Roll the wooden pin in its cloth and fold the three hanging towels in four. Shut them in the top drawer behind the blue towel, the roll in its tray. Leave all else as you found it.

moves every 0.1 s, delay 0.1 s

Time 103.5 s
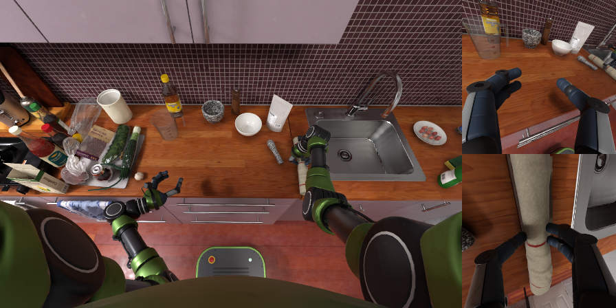C560 R593729372534594500594466499029t500472645i512519646m488519647e568646291 L439697338541531586591486461056t500537645i512464647m488464646e457655237 E500560

R498503499
R500499499
hold
hold
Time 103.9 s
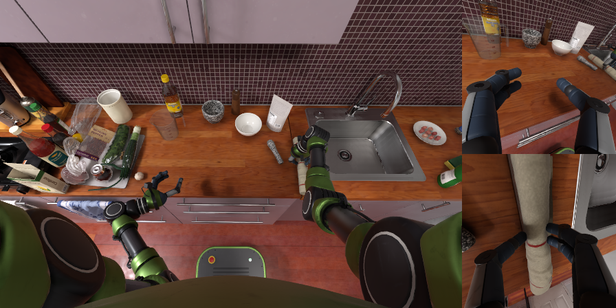C560 R593729372534594500594466499029t500472645i512519646m488519647e568646292 L440697338541531586591486461056t500537645i512464647m488464646e457655238 E500560

R500499499
hold
hold
hold
Rt500514496i500491497m500491497
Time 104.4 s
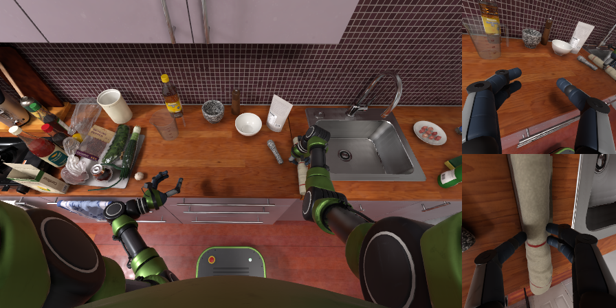C560 R593729372534594500594466499029t500472645i512519646m488519647e568646292 L439697338541531586591486461056t500537645i512464647m488464646e457655237 E500560

Rt500502499i500505499m500505499
Rt500492500i500515500m500515500
Rt500490500i500516500m500516499
Ri500513500m500512500
